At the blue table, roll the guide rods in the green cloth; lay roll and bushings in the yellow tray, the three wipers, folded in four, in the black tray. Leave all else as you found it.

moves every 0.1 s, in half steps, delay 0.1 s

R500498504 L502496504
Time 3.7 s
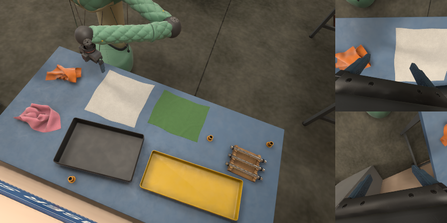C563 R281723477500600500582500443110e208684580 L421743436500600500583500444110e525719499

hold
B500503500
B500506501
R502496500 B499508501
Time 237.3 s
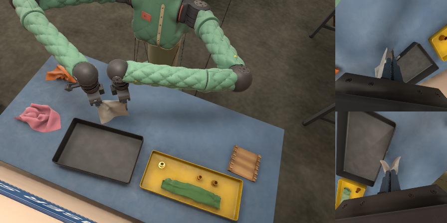C563 R439722365501600497465503594003e357665465 L469722370502600496527496404004e593679386

R495498456494526498500 L503496432494524500500
R495496454494526500500 L501496432494522500500
R497496452494526500500 L499498434494520498500
R497498446494526500500 L499496432494520498500
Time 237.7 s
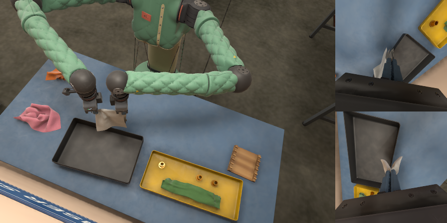C563 R438722355501600493484507598003e361665461 L469722355501600492511492401004e592680385

R495498444494526500500 L499498432494520500500e478510494
R499496442494522500500 L499498434494518500500e476508494
R499494440494520502500 L499496432494516500500e474508494
R499496440494518502500 L499496434494514500500
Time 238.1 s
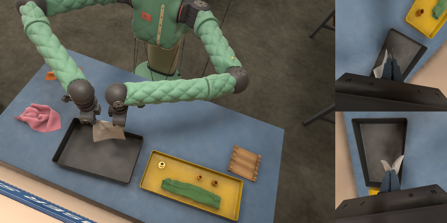C563 R438722342500599490502510599003e368666455 L469722339500599489496489401004e590680385

R499496440494516500500 L499496432496512500500
R497496442494516500500 L497498434496512500500
R499498440494516502500 L495496434494514502500
R499500440494514502500 L497496434494512502500e462512492
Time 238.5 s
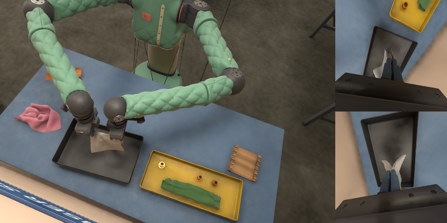C563 R438722328498599487514514598003e377667449 L469722324499599487487487402004e586682384

R501500440494510500500 L499498432494510500500e460508493
R499500442494508500500 L497500434496508500500e454508493
R497502442496506502500 L495502436496508500500
R497504440496506502500 L497502434494506502500
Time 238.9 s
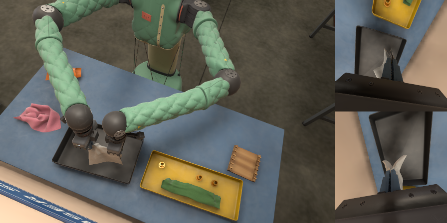C563 R438723313496599484522517596003e391670440 L469723307497599484479484404004e579682383

R501510444496506502500 L497506438494504502500
R501526460496504502500 L497522450496504500500
R500542478 L496540464
R496548492 L496548482498502500500
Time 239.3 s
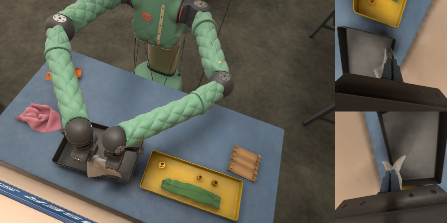C563 R438727303495598482525518595003e399674435 L469727296496598482476482405004e574685382

R498542500498500500500 L498544498e484532496
R500532504 L500534504e486522498
R500524506 L500524504
R500516504 L500518504
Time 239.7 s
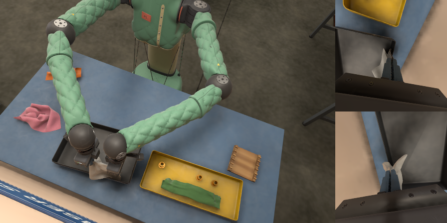C563 R438737302495598482525519595003e399678434 L469736295496598482475481405004e574689381

R498508502 L500510502
R498502504 L500504502
hold
L498496504
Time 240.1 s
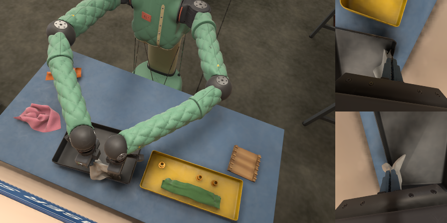C563 R438739302495598482525519595003e399680434 L469739294495598482475481405004e574690381

hold
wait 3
R498496504 L498496504
hold
hold
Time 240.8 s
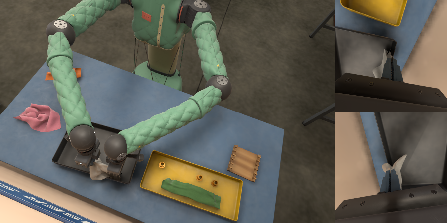C563 R438739302495598482525519595003e398680434 L469739295495598482475481405004e574690381

hold
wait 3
R500498506 L500498506
R500502512 L502502512
R502506518 L504508518498500500500
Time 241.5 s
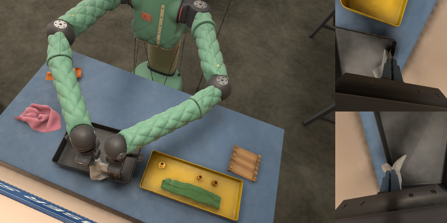C563 R438739303495598482525519595003e398680434 L469739295496598482475481405004e574691381

R504510524500500498500 L506510524
R506510528498502498500 L506510528
R506508530 L506506528498500500500
R506504530498500500500e494506502 L506504530
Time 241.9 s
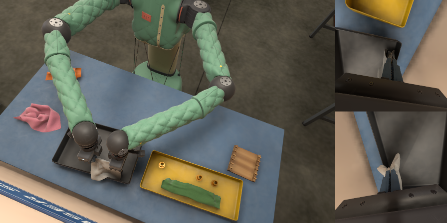C563 R439742308495598481525520595003e393680436 L470742300495598481476480405004e578692381

R506504530498500500500 L508504530498500502500
R508504532498500500500 L508504530498500502500
R508506530498500500500 L508504530498500500500
R506506528496500502500 L506506528496500500500
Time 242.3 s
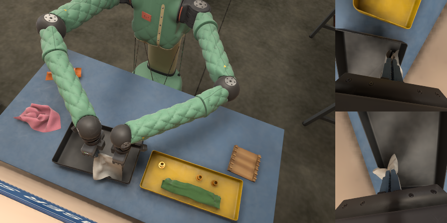C563 R441743314495598479525521594003e388677439 L472744306494598479476478406004e584693382

R506510528 L506508526
R506512528496500500500 L506512526496500500500
R504514526496500500500 L506514524496500502500e506512500
R504514524496500500500 L506516524496500502500
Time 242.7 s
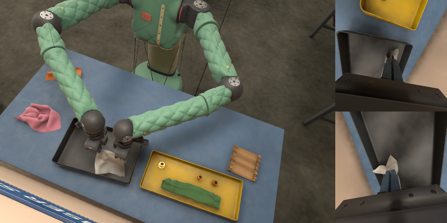C563 R442746319494597476525524594003e383677442 L473746311494597476476475406004e588694383

R504516522496500502500 L504514524
R504514520 L504514520498500500500
R504510516498500500500 L504510514496500500500
R502504512 L502506512
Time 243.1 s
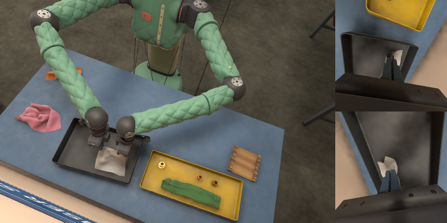C563 R443750323493596474525527593003e380677444 L474750315493596474476473407004e592695383

R500502508 L500502508
hold
L500498504
R500496504
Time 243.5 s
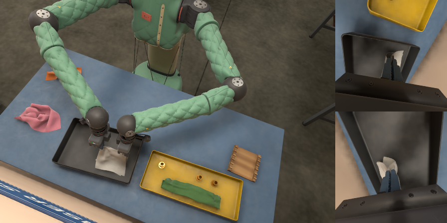C563 R444751324493596474525527593003e379677444 L474751316493596473476472407004e593695384

hold
hold
R498498506498500500500 L500498506
R500502510 L500502510
